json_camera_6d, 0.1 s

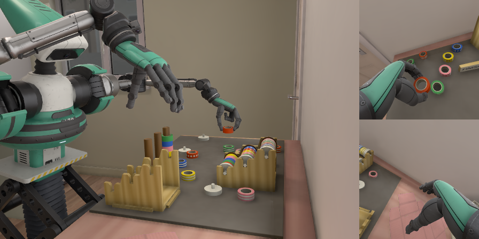R -55 -32 670, 4 98 20, 91 5 -41, 96, tips 15 -12 123, 21 106 124, 4 106 125, -13 107 122, -28 104 102. L 208 35 1336, 2 99 -10, -100 3 9, 38, tips 15 -19 125, 24 -72 125, 7 -72 125, -9 -40 61, -21 -40 55. Base. Camera 1260, -4 -98 -20
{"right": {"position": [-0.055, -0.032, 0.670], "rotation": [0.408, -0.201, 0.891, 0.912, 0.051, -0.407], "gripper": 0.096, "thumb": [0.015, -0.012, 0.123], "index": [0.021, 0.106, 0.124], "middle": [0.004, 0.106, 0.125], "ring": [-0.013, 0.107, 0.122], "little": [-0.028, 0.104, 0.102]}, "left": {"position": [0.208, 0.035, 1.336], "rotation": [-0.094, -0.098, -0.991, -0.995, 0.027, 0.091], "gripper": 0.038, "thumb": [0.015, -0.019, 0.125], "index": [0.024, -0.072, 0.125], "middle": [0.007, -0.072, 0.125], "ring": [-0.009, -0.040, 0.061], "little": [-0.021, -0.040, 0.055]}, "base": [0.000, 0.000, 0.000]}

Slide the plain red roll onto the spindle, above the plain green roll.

{"right": {"position": [-0.055, -0.032, 0.669], "rotation": [0.408, -0.200, 0.891, 0.912, 0.050, -0.407], "gripper": 0.096, "thumb": [0.015, -0.012, 0.123], "index": [0.021, 0.106, 0.124], "middle": [0.004, 0.106, 0.125], "ring": [-0.013, 0.107, 0.122], "little": [-0.028, 0.104, 0.102]}, "left": {"position": [0.160, 0.027, 1.308], "rotation": [-0.263, -0.102, -0.959, -0.964, -0.018, 0.266], "gripper": 0.023, "thumb": [0.017, -0.039, 0.121], "index": [0.023, -0.061, 0.123], "middle": [0.006, -0.061, 0.122], "ring": [-0.009, -0.040, 0.059], "little": [-0.021, -0.040, 0.053]}, "base": [0.000, 0.000, 0.000]}
